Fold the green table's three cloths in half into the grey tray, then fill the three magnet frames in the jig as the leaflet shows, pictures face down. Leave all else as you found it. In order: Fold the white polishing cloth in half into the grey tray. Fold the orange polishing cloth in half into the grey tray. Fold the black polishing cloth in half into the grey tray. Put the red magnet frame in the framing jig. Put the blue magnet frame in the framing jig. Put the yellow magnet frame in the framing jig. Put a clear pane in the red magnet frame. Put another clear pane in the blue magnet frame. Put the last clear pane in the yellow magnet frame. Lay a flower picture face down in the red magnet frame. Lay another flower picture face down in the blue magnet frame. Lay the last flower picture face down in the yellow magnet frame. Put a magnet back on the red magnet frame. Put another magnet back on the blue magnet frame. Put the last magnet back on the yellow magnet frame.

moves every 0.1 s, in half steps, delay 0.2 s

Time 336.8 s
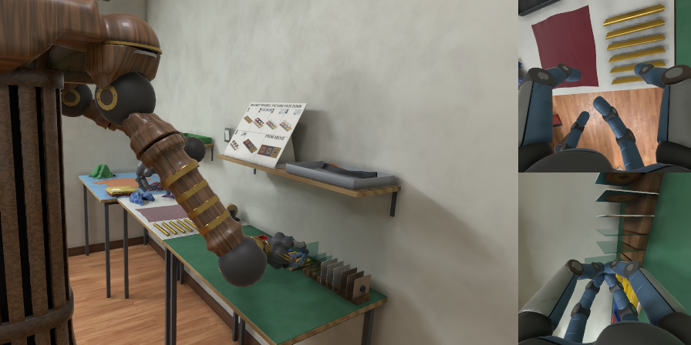C510 R549625576580527553446572544005t500487678i512499678m499512679r488500678e498576439 L373600691511594532594500466123t500583679i570500679m500440679r513500656e437534595

R461486548473490491500t500508496i490503494m501487492r513497492
R466488544471490492500t500508495m501486491r514497491
R469492542470490490500t500510494i488503492m501485490r516497490
R471492538471490489500i486503491m501483489r517497489
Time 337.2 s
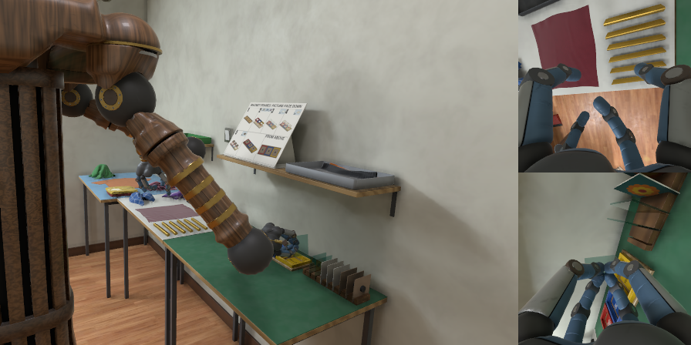C510 R541622587579533552449582524005t500487678i512499678m500511678r488500678e502573450 L373600691511594532594500466123t500583679i570500679m500440679r513500656e437534595

R474494535471490492500t500510494i486503492
R476494534471490492500
R477494533470490490500i487504493
R478496530470492490500
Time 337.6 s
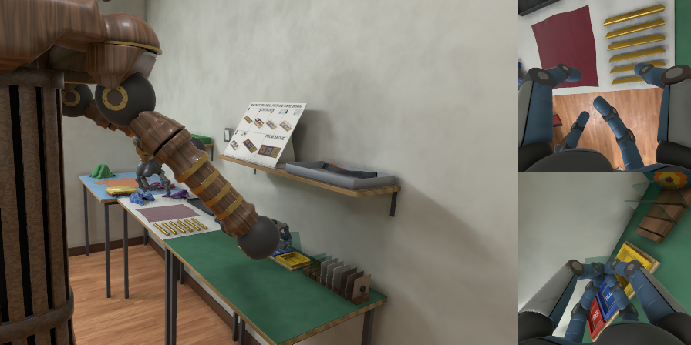C510 R536622594577539550453588504004t500488678i512499678m500511678r488500678e505570459 L372600691511594532594500466123t500583679i570500679m500440679r513500656e437534595

R479494532470492490500
R477496533471490492500
R477496533471490492500
R477496533470490490500
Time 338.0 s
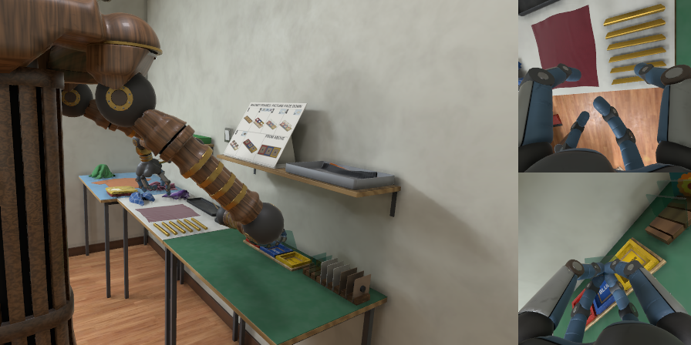C510 R531621602577545546462590477004t500488678i512499678m500511678r488500678e509563475 L372600691511594532594500466123t500583679i570500679m500440679r513500656e437534595

R475496537470490490500
R474498538471490492500
R472500539471490492500
R472500542470490490500
